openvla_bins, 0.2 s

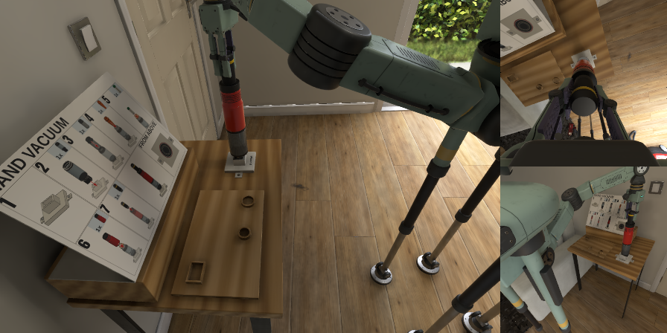R -61 -265 710, 9 74 67, 44 -63 64, 36. Base. Camera 618, -8 -74 -67

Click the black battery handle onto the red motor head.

128 126 127 128 128 128 55 128 128 128
